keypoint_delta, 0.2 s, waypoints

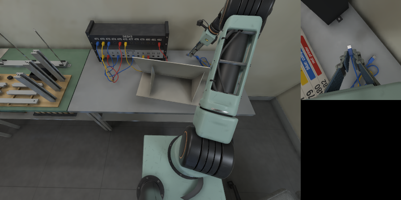R 278 560 671, -30 94 15, 42 -1 91, 13. Base. Camera 1405, 0 87 49, 100 0 0

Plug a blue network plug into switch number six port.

R438450467511503505499504483 B500500500
